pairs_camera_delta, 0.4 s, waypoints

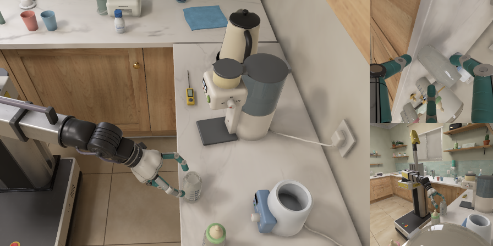R -24 171 885, 71 52 48, 70 -40 -59, 77, tips 0 -49 147, 40 23 147, -39 23 146. Camera 859, 2 -64 -77

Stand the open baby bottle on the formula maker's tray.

position x=+24 y=+8 z=+3 rotation rx=+0.2 ry=-1.2 rz=+1.0 grip=+1 thumb thumb_x=+0 thumb_y=+0 thumb_z=+0 index index_x=+0 index_y=+0 index_z=+0 middle middle_x=-2 middle_y=+1 middle_z=+0
